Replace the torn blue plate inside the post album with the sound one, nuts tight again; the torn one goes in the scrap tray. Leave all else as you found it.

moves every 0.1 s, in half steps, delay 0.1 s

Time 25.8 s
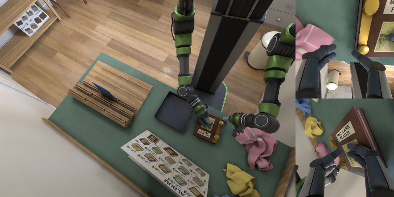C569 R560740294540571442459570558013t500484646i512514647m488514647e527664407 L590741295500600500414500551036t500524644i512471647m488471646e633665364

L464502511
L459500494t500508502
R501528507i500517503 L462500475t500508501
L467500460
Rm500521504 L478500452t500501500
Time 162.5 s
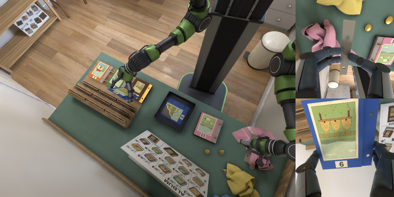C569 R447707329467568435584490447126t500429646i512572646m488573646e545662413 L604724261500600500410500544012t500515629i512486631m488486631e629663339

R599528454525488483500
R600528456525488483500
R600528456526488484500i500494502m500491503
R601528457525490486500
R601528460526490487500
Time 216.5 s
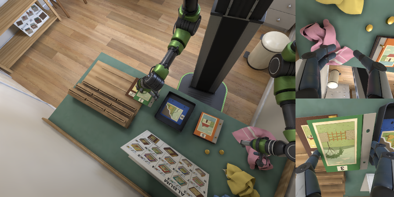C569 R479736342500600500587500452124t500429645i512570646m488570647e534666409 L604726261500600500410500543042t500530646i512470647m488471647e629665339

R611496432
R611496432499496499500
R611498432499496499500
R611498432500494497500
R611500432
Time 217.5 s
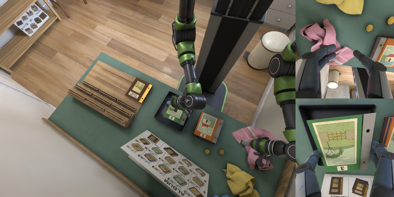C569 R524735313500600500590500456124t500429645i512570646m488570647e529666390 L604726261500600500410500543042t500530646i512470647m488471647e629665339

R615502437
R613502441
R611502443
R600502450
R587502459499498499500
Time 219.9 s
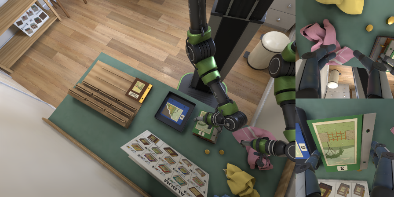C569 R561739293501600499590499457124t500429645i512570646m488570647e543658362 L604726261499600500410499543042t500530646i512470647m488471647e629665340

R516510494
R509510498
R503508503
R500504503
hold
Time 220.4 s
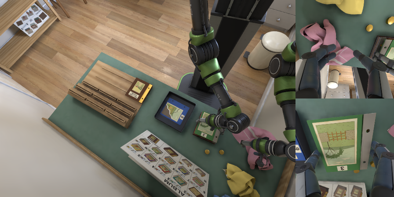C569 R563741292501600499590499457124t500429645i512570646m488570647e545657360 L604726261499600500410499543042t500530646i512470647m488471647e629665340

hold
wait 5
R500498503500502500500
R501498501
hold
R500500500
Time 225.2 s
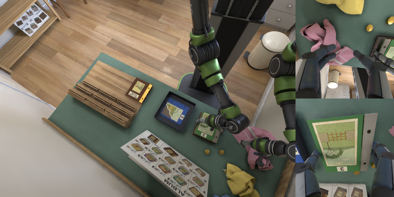C569 R563743292502600499590498456124t500429645i512570646m488570647e545656359 L604726261499600500410499543042t500530646i512470647m488471647e629665340

hold
hold
hold
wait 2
R498500504
hold
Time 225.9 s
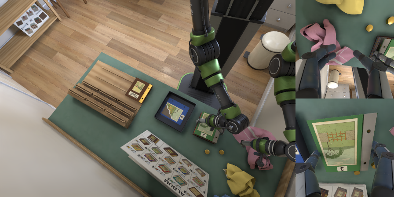C569 R563743292501600500590499456124t500429645i512570646m488570647e545656359 L604726261499600500410499543042t500530646i512470647m488471647e629665340

R498502504
R500502503
R500504503
hold
R499502501
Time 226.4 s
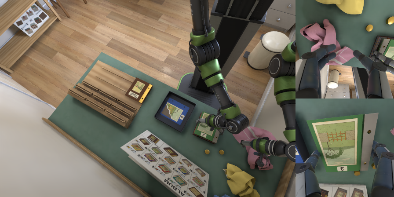C569 R563744292501600500590499456124t500429645i512570646m488570647e546656358 L604726261499600500410499543042t500530646i512470647m488471647e629665340

R499502501
hold
hold
hold
hold
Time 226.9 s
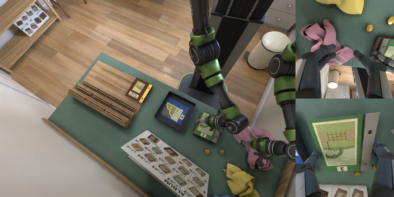C569 R563745292501600500590499456124t500429645i512570646m488570647e546656358 L604726261499600500410499543042t500530646i512470647m488471647e629665340

R500498503
R501500504
hold
R498502504499498501500
R499504501500498503500
R499504501
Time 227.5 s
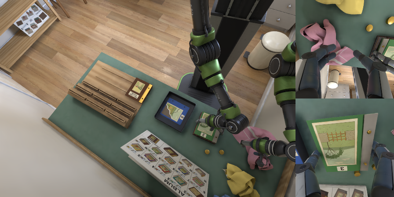C569 R563745292501600499590499457124t500429645i512570646m488570647e546656358 L604726261499600500410499543042t500530646i512470647m488471647e629665340

R499504501501500501500
R499504501501500501500
R499504501
hold
hold
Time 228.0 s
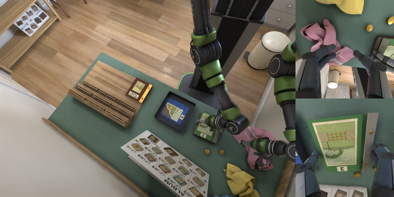C569 R563746292499600500590501457124t500429645i512570646m488570647e547655356 L604726261499600500410499543042t500530646i512470647m488471647e629665340

hold
Rt500508502i500493501m500495501
Rt500503501i500498501m500498501
Rt500499500i500501500m500501500
Rt500498500i500502500m500502500
R500500503t500497500i500503500m500503500
Rt500496500i500504500m500504499
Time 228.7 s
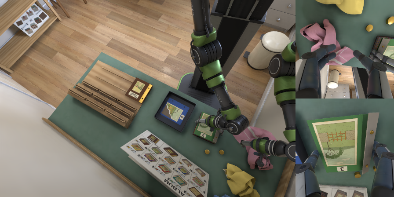C569 R563746292499600500590501457126t500426645i512574646m488574646e547655356 L604726261499600500410499543042t500530646i512470647m488471647e629665340

Rt500489495i500510495m500511494
Rt500490495i500509495m500509495
Rm500507496
hold
hold
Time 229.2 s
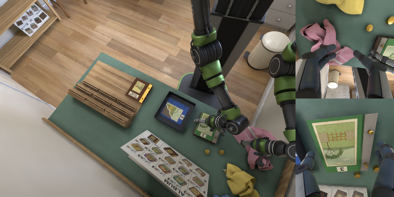C569 R563747292499600500590501457126t500415640i512583641m488583641e547655356 L604726261499600500410499543042t500530646i512470647m488471647e629665340

hold
R497496503
R497484503
R494468503
R473456506500498500500
R444450510500494500500
R408452518500488500500
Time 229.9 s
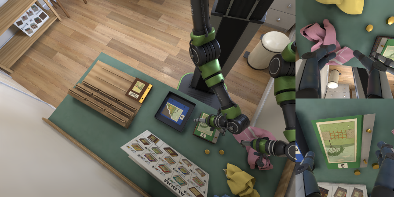C569 R561742292499600500591501458126t500415640i512583641m488583641e544658361 L604726261499600500410499543042t500530646i512470647m488471647e629665340

R383456525500486500500
R365462533499484501500
R361466540499484501500
R360472548499486501500
R363478557
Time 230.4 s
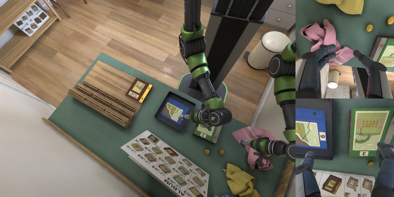C569 R536733298500600500594500467126t500415640i512583641m488583641e532664377 L604726261499600500410499543042t500530646i512470647m488471647e629665340

R368488568
R373498577501500501500
R381506589501506501500
R387512596500512500500
R390516602499516501500
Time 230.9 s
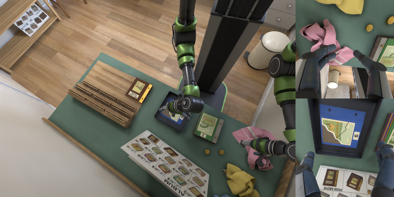C569 R510732313501600500595499468126t500415640i512583641m488583641e528666395 L604726261499600500410499543042t500530646i512470647m488471647e629665340

R390516602499520501500
R389512601499520501500
R387508596500520500500
R385504593501518501500
R382502590501516501500
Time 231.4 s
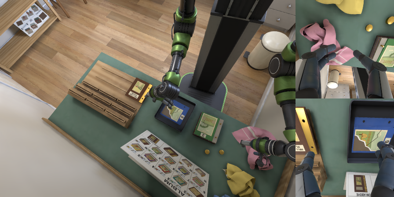C569 R485735336502600499589498455126t500415640i512583641m488583641e532666407 L604726261499600500410499543042t500530646i512470647m488471647e629665339

R381500589501512501500
R382500587
R394504582500504503500
R410510573500502503500
R441520551
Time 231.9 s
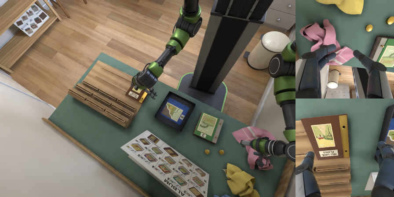C569 R462735353502600499586498450126t500415640i512583641m488583641e536666406 L604726261499600500410499543042t500530646i512470647m488471647e629665339

R469528528
R488524511
hold
hold
L501498501
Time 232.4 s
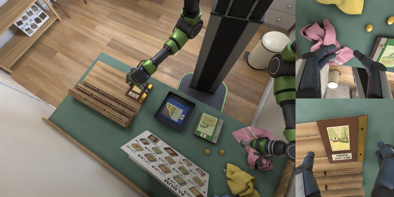C569 R458739357501600499586498450126t500415640i512583641m488583641e535666405 L604726261499600500410499543042t500530646i512470647m488471647e629665339

hold
hold
R499516501t500501501i500499501m500500501
R499532501
R499544501m500499500
R500544500m500499500
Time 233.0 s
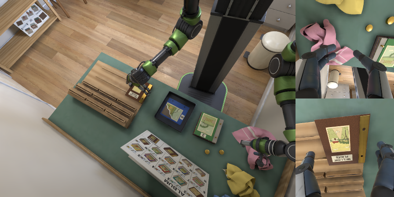C569 R458744356501600500586499450126t500416641i512583642m488583642e535666404 L604726261499600500410499543042t500530646i512470647m488471647e629665339

R500540500
R501532501
R501520501
hold
hold
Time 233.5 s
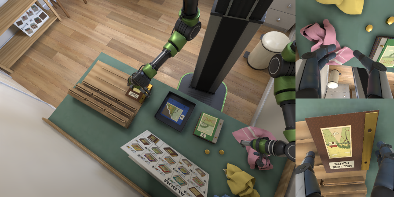C569 R458750356501600500586499450126t500416641i512582642m488583642e533666403 L604726261499600500410499543042t500530646i512470647m488471647e629665339

hold
R501502501t500507504i500496503m500496503
R503504503t500515505i500488505m500488505
Rt500515504i500487505m500488505
R503502503499500499500t500511502i500488503m500488503
Rt500504502i500497502m500496502
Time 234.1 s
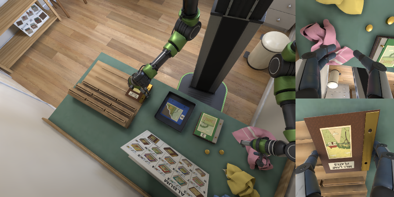C569 R458750356501600499586499450126t500426644i512573646m488573646e533666403 L604726261499600500410499543042t500530646i512470647m488471647e629665339

Rt500507504i500495502m500495502
Rt500512505i500493503m500493503
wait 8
R501500501
R501498501
R501494501
R501490501
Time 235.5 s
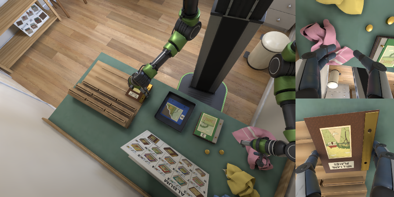C569 R458750356501600499586499450126t500426645i512573646m488573646e533666403 L604726261499600500410499543042t500530646i512470647m488471647e629665339

R501486501
R501482501
R501480501
R501480501
R501484501
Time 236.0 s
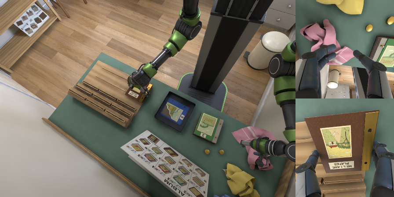C569 R458747356502600499586498450126t500426645i512573646m488573646e534666404 L604726261499600500410499543042t500530646i512470647m488471647e629665339

hold
hold
hold
hold
R503488500
R509476495
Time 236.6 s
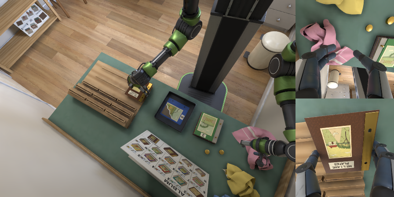C569 R458745356502600499586498450126t500426645i512573646m488573646e534666404 L604726261499600500410499543042t500530646i512470647m488471647e629665339

R527468479500498500500
R549468464
R572470451500496500500
R591472442500496500500
R605476440500494500500
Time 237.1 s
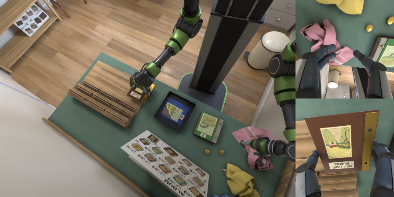C569 R466739350501600499587499451126t500426645i512573646m488573646e535666407 L604726261500600500410500543042t500530646i512470647m488471647e629665339

R611478438
R614484438500494497500
R615486437500494497500
R612490434
R611492429500496497500
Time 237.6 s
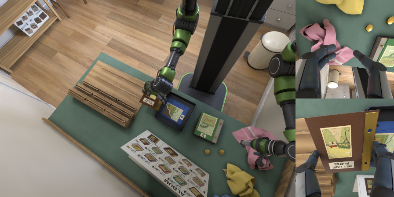C569 R489736336500600500589500454126t500426645i512573646m488573646e531666409 L604726261500600500410500543042t500530646i512470647m488471647e629665339

R610496428500496497500
R610496425
R610498425500496497500
R610498425
R610498428
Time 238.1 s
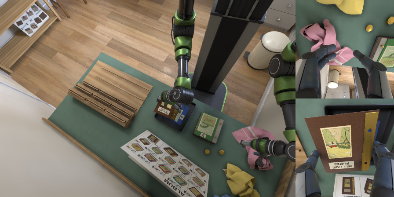C569 R511735321500600500590500457126t500426645i512573646m488573646e528667397 L604726261500600500410500543042t500530646i512470647m488471647e629665339

R613500431
R615500434
R615502437
R616502441
R615502445
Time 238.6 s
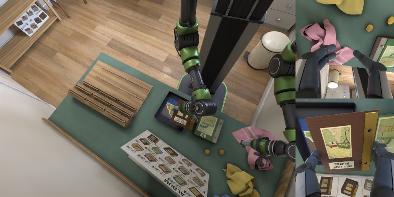C569 R537736305501600500590500457126t500426645i512573646m488573646e532665380 L604726261500600500410500543042t500530646i512470647m488471647e629665339

R606502453
R591504461
R565508474
R542512484
R520512493
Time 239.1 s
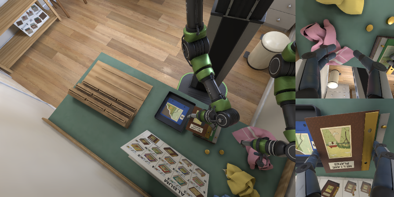C569 R553737297501600501590499457126t500426645i512573646m488573646e540661367 L605726261499600500410499543042t500530646i512470647m488471647e629665340

R507506499
hold
hold
hold
R509500498
R520502493
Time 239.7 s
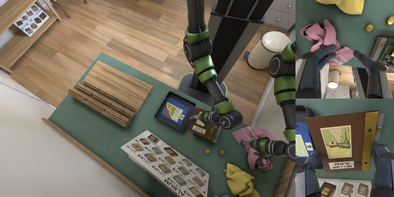C569 R555738296501600500590499457126t500426645i512573646m488573646e540660366 L604726261499600500410499543042t500530646i512470647m488471647e629665340

R529502487
R533504486500502500500
R530504486
R525508491
R516510494
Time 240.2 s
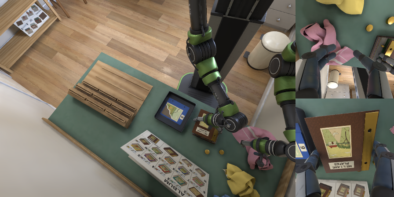C569 R561740293501600501590499456126t500426645i512573646m488573646e544657360 L604726261499600500410499543042t500530646i512470647m488471647e629665340

R508512500
R503508500
R501504501
hold
hold
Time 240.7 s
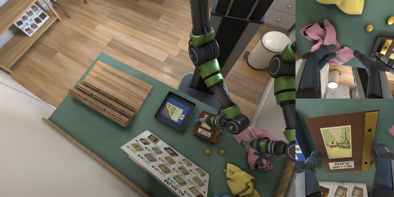C569 R563742292501600500590499456126t500426645i512573646m488573646e545656359 L604726261499600500410499543042t500530646i512470647m488471647e629665340

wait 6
R497500503
hold
R498502504
R498504504
R500504503
R499504501
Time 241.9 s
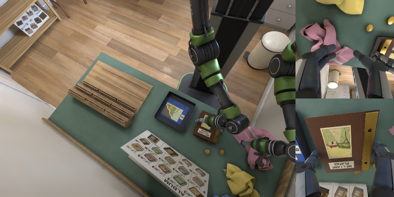C569 R562743292501600501590499456126t500426645i512573646m488573646e545656359 L604726261499600500410499543042t500530646i512470647m488471647e629665340

R499504501
R499504501
R500504503
hold
hold
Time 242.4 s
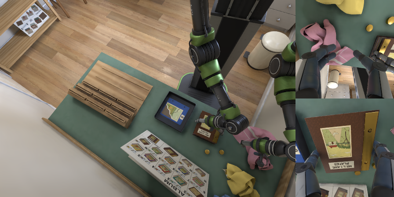C569 R563744292501600501590499456126t500426645i512573646m488573646e545656358 L604726261499600500410499543042t500530646i512470647m488471647e629665340

hold
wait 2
R499502501
R499506501
R499508501
R499508501
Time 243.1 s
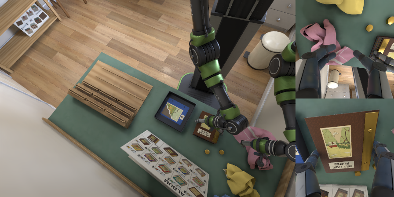C569 R563745292501600501590499456126t500426645i512573646m488573646e546655357 L604726261499600500410499543042t500530646i512470647m488471647e629665340

hold
hold
hold
R500500503499498501500t500508503i500494502m500495502
Rt500503501i500498501m500498501
Rt500499500i500501500m500501500
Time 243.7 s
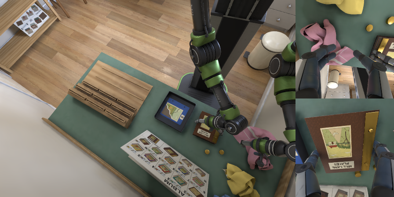C569 R563746292501600500590499457126t500426645i512574646m488574646e546655357 L604726261499600500410499543042t500530646i512470647m488471647e629665340

Rt500498500i500502500m500502500
Rt500497499i500503499m500503499
Rt500496499i500504498m500504498
Rt500493496i500506496m500506496
hold
Rt500497498i500503498m500503498
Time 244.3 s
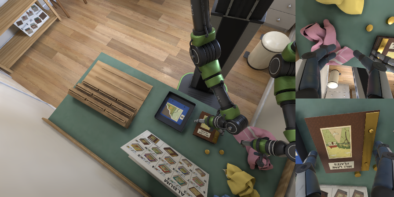C569 R563746292501600500590499457126t500418642i512581643m488581643e546655357 L604726261499600500410499543042t500530646i512470647m488471647e629665340

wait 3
R499496501
R500486503
R498472504
R498462504
R498456504
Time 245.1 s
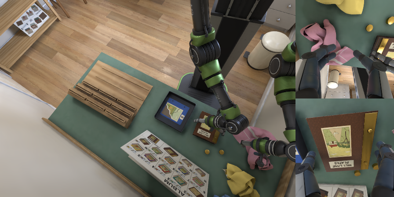C569 R563743292501600500590499457126t500417641i512582642m488582642e545656359 L604726261499600500410499543042t500530646i512470647m488471647e629665340

R499456501
R499458501
R499472501
hold
hold
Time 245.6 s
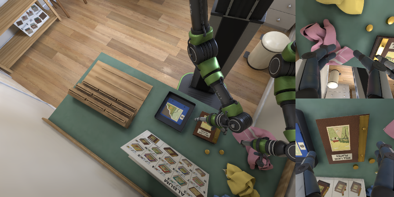C569 R563735292501600500590499457126t500417641i512582642m488582642e544657361 L604726261499600500410499543042t500530646i512470647m488471647e629665340

hold
R490494501498510491500t500504502i500496502m500497502 L494498503
R480492499494520484500t500511505i500489505m500489505 L490498501500498500500
R466490498490534474500t500511504i500489504m500489504 L486498502
R456486499486544467500t500509503i500491503m500489503 L484498501500496500500
